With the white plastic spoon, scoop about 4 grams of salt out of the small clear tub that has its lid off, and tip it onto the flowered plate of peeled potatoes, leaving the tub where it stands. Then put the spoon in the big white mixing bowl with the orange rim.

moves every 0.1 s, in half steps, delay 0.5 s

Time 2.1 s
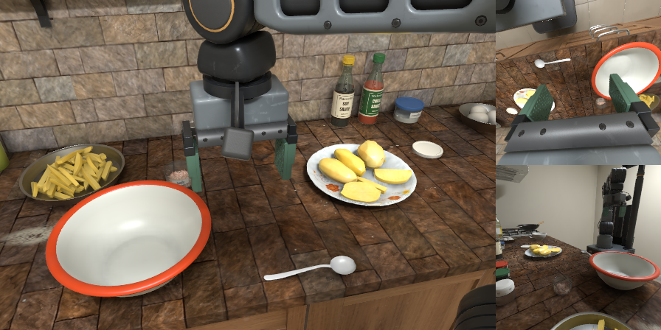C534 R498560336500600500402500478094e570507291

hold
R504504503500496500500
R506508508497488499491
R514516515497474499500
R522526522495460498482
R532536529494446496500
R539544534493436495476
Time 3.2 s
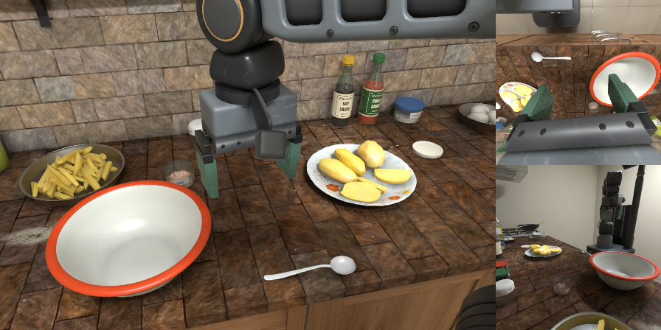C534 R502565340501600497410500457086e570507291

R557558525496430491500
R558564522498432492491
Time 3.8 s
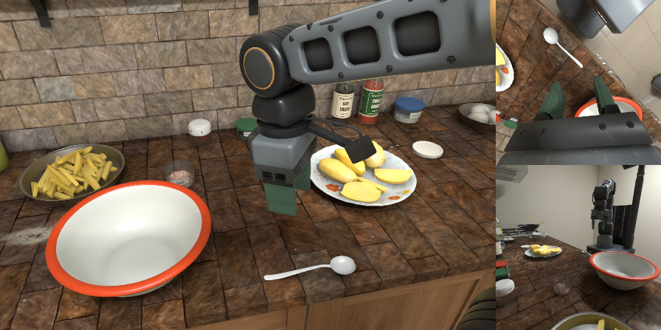C534 R517581349512599495463500407049e567506292

R513582504501486497500
R505568502
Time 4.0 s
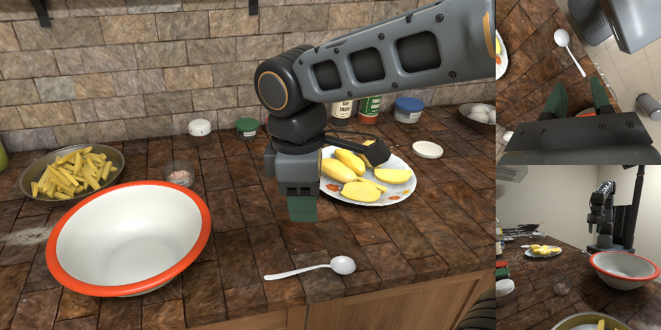C534 R525590352516599499491500400040e567506293

R503550501500498500500
R500532500
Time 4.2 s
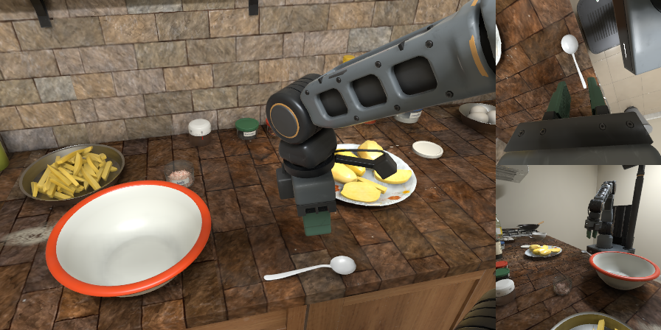C534 R528598353518598501503500400032e566506294

R500518500
hold
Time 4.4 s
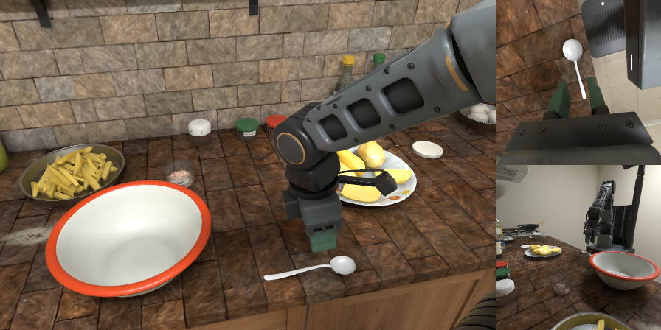C534 R530607354519598502511500401032e563507298

hold
hold
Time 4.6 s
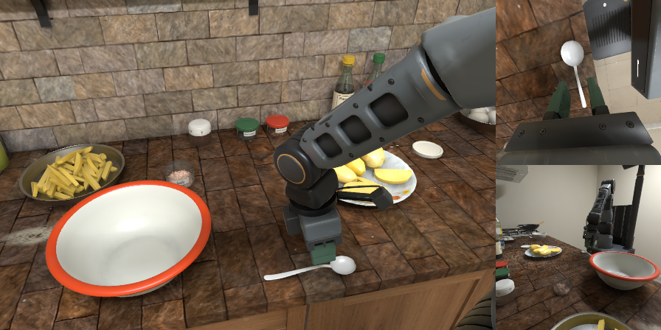C534 R531614354519598502512500401032e560507302

R501502502
R499508503500498500500
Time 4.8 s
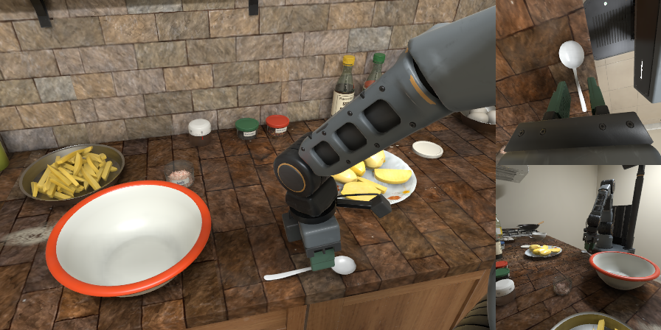C534 R531617354519598502512500401032e558508304

R500512504
R500512504500498500500
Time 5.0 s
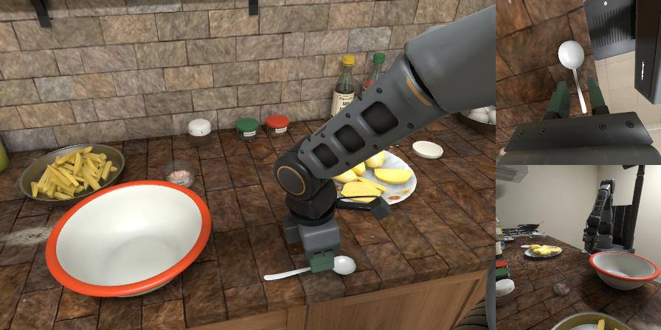C534 R531617354519598502512500401032e558508305

R500510504
R499510503
R500512500
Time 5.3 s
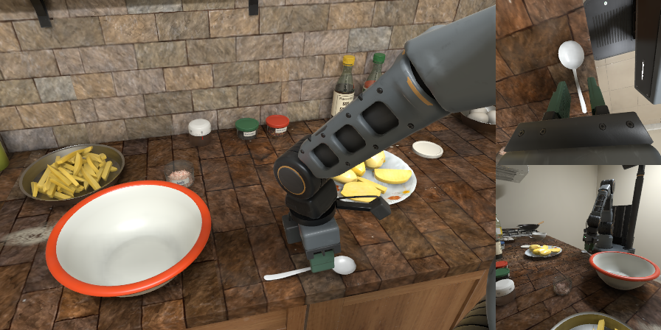C534 R531617354519598502512500401032e558508305

R500512500
R500512500
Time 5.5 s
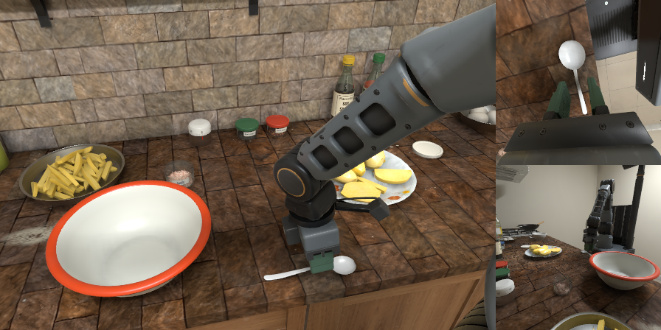C534 R531619354519598502513500401032e557508306

R500512500
R500512500
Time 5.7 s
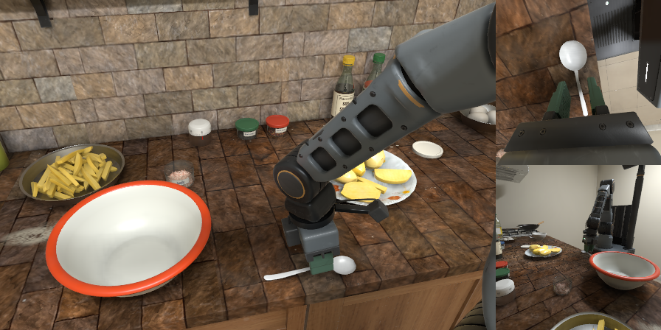C534 R531620355519598503514500401032e556508308

R500512500
R500512500
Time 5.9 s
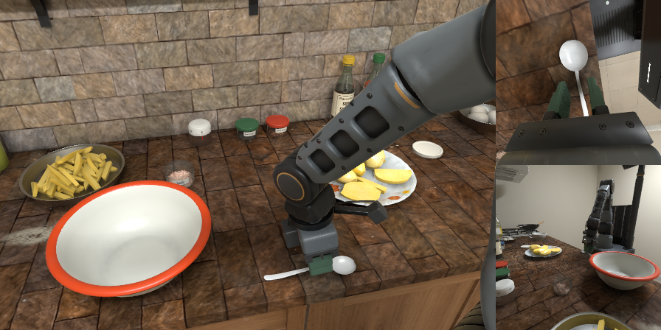C534 R531621355519598502514500401032e556509308

R500512500
R500510500
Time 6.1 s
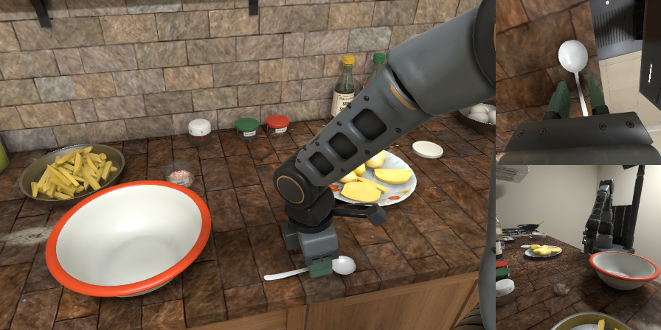C534 R531622355519598502514500401032e555509309

R500512500
R500512500
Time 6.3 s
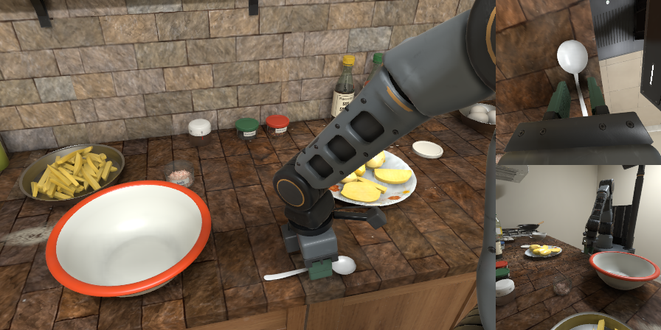C534 R531623355519598502514500401032e554509310

R500500500
hold
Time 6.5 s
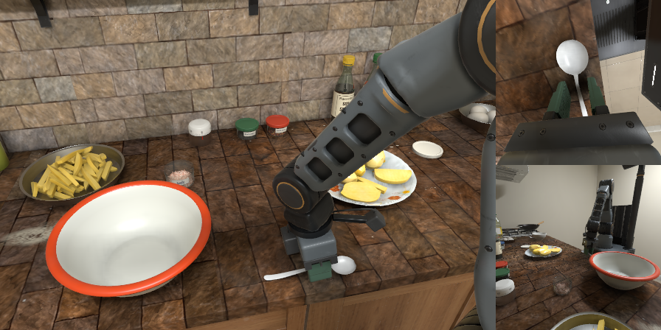C534 R531625355519598502514500401032e554509311

hold
hold
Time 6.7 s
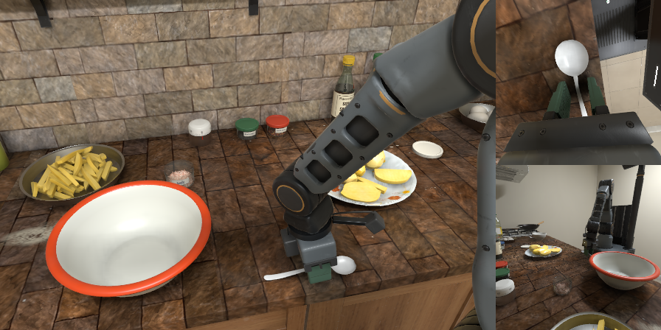C534 R531626355519598502514500401032e553510312

hold
hold
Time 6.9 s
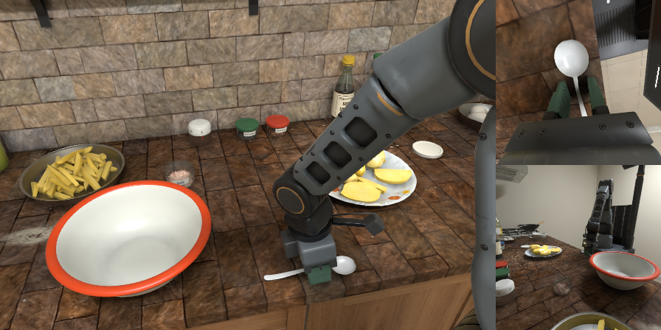C534 R531626355519598502514500401032e553510312

hold
hold
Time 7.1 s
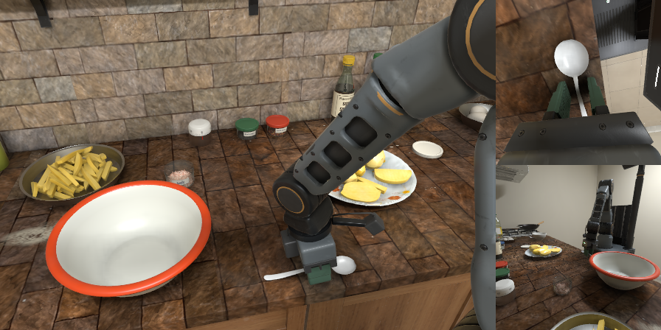C534 R531626355519598502514500401031e553510312

R500498500500500500469
hold
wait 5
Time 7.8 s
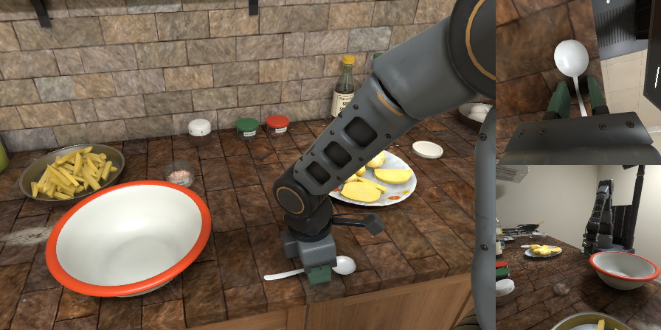C534 R531626355519598502514500401032e553510312

hold
hold
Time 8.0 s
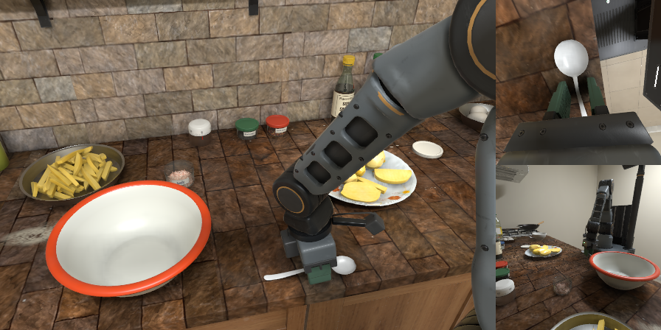C534 R531626355519598502514500401026e553510312

hold
R498488501499500503500
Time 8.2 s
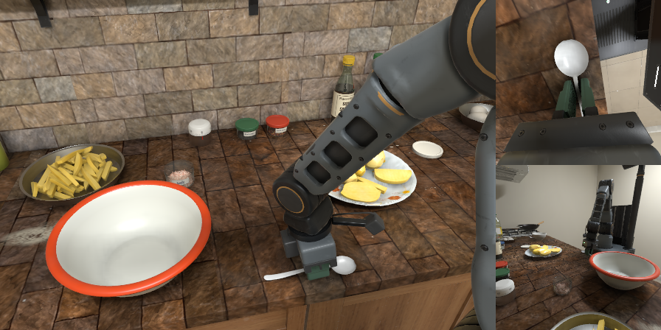C534 R531626355519598502514500401008e553510312

R495474503499500507500
R487454509498500514500
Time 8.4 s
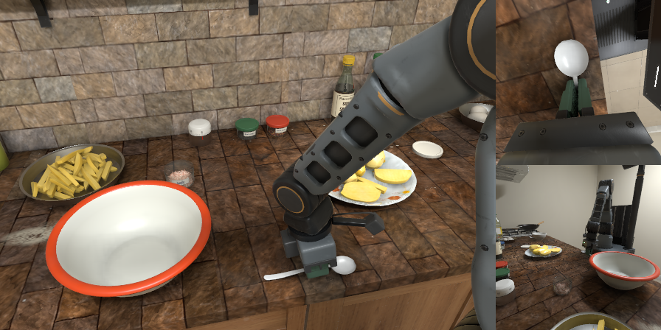C534 R531626355519598502514500401005e553510312

R474440520497500521500
R452432538497502526500
R432438552496502529500
